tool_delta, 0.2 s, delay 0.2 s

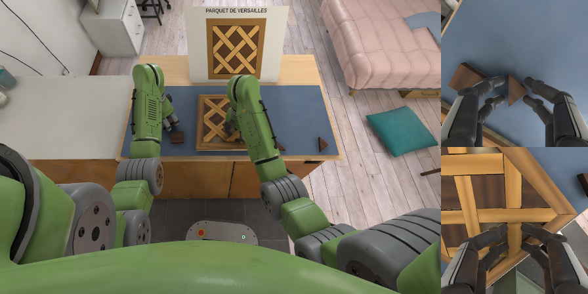R 64 698 391, 0 100 0, 72 0 -70, 19, tips 18 -17 146, 18 18 147, -18 18 146, -18 -18 146. L -221 718 459, 0 100 0, -67 0 74, 32, tips 18 24 147, 18 -24 147, -18 -24 147, -18 24 147. Base. Head 5 64. Camera 751, 0 90 43, 100 0 0

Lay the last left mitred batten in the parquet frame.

R499501502500500500485t500509497i500486495m500488496r500512496 L500500500500500500501t500500500m500499500r500500500 B500500500
